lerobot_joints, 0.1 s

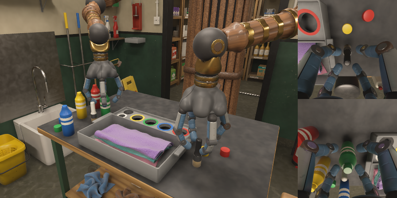R joints 51 68 -110 96 65 -75 8, 641 -241 87, 0 0 -100, 71 70 0, 67, tips 0 -44 179, 44 0 179, 0 43 179, -44 0 179. L joints 43 63 -99 81 65 -77 -2, 722 233 85, 0 0 -100, -70 71 0, 55, tips 0 42 179, 33 0 179, 0 -32 179, -33 0 179. Torso joints 504. Base. Camera 1231 398 428, -77 -52 -37, -56 83 0
{"right_j1.pos": 50.7, "right_j2.pos": 67.7, "right_j3.pos": -109.5, "right_j4.pos": 96.4, "right_j5.pos": 64.6, "right_j6.pos": -74.6, "right_j7.pos": 8.3, "right_grip.pos": 34, "right_thumb_x.pos": 0.0, "right_thumb_y.pos": -43.8, "right_thumb_z.pos": 179.1, "right_index_x.pos": 43.5, "right_index_y.pos": 0.1, "right_index_z.pos": 178.6, "right_middle_x.pos": 0.4, "right_middle_y.pos": 43.0, "right_middle_z.pos": 178.9, "right_ring_x.pos": -43.6, "right_ring_y.pos": 0.1, "right_ring_z.pos": 178.6, "left_j1.pos": 42.7, "left_j2.pos": 63.5, "left_j3.pos": -99.3, "left_j4.pos": 81.0, "left_j5.pos": 64.6, "left_j6.pos": -77.3, "left_j7.pos": -2.1, "left_grip.pos": 28, "left_thumb_x.pos": 0.0, "left_thumb_y.pos": 42.4, "left_thumb_z.pos": 179.0, "left_index_x.pos": 33.3, "left_index_y.pos": -0.4, "left_index_z.pos": 179.5, "left_middle_x.pos": -0.1, "left_middle_y.pos": -32.4, "left_middle_z.pos": 179.3, "left_ring_x.pos": -33.1, "left_ring_y.pos": -0.4, "left_ring_z.pos": 179.5, "t1.pos": 504.0, "forward.pos": 0.0, "left.pos": 0.0, "turn_left.pos": 0.0}

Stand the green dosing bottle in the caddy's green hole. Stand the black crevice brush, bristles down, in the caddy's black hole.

{"right_j1.pos": 50.7, "right_j2.pos": 67.7, "right_j3.pos": -109.5, "right_j4.pos": 96.4, "right_j5.pos": 64.6, "right_j6.pos": -74.6, "right_j7.pos": 8.3, "right_grip.pos": 35, "right_thumb_x.pos": 0.0, "right_thumb_y.pos": -44.0, "right_thumb_z.pos": 179.1, "right_index_x.pos": 44.0, "right_index_y.pos": 0.1, "right_index_z.pos": 179.3, "right_middle_x.pos": 0.4, "right_middle_y.pos": 43.4, "right_middle_z.pos": 179.0, "right_ring_x.pos": -44.1, "right_ring_y.pos": 0.1, "right_ring_z.pos": 179.3, "left_j1.pos": 42.7, "left_j2.pos": 63.5, "left_j3.pos": -99.3, "left_j4.pos": 81.0, "left_j5.pos": 64.6, "left_j6.pos": -77.3, "left_j7.pos": -2.1, "left_grip.pos": 22, "left_thumb_x.pos": 0.0, "left_thumb_y.pos": 30.4, "left_thumb_z.pos": 179.0, "left_index_x.pos": 30.0, "left_index_y.pos": -0.4, "left_index_z.pos": 179.5, "left_middle_x.pos": -0.1, "left_middle_y.pos": -30.0, "left_middle_z.pos": 179.3, "left_ring_x.pos": -29.8, "left_ring_y.pos": -0.4, "left_ring_z.pos": 179.5, "t1.pos": 504.0, "forward.pos": 0.2, "left.pos": 0.0, "turn_left.pos": 0.0}
